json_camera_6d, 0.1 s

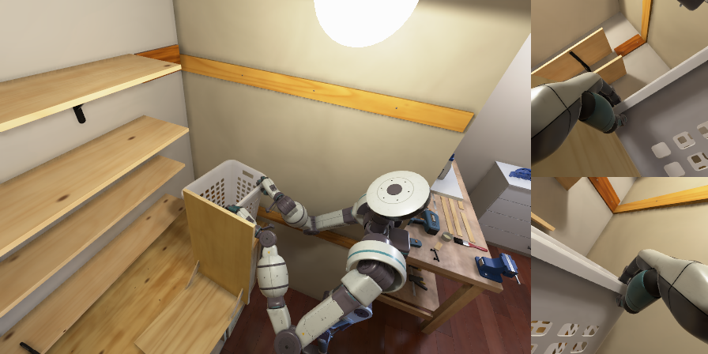R -34 61 1527, -45 6 89, -25 -97 -6, 7, tips 14 48 151, 29 71 153, 3 79 159. L -191 205 1324, -80 6 60, 33 87 35, 16, tips 25 -52 152, 31 -87 155, 7 -90 155. Camera 2312, 8 -78 -62
{"right": {"position": [-0.034, 0.061, 1.527], "rotation": [-0.859, 0.249, -0.447, -0.251, -0.966, -0.055], "gripper": 0.007, "thumb": [0.014, 0.048, 0.151], "index": [0.029, 0.071, 0.153], "middle": [0.003, 0.079, 0.159]}, "left": {"position": [-0.191, 0.205, 1.324], "rotation": [0.506, -0.483, 0.715, 0.333, 0.874, 0.355], "gripper": 0.016, "thumb": [0.025, -0.052, 0.152], "index": [0.031, -0.087, 0.155], "middle": [0.007, -0.090, 0.155]}}

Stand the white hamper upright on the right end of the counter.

{"right": {"position": [-0.035, 0.061, 1.529], "rotation": [-0.863, 0.233, -0.448, -0.233, -0.971, -0.056], "gripper": 0.007, "thumb": [0.015, 0.046, 0.151], "index": [0.029, 0.070, 0.152], "middle": [0.003, 0.077, 0.158]}, "left": {"position": [-0.194, 0.210, 1.325], "rotation": [0.499, -0.493, 0.712, 0.334, 0.868, 0.367], "gripper": 0.017, "thumb": [0.024, -0.050, 0.152], "index": [0.030, -0.085, 0.153], "middle": [0.006, -0.089, 0.154]}}
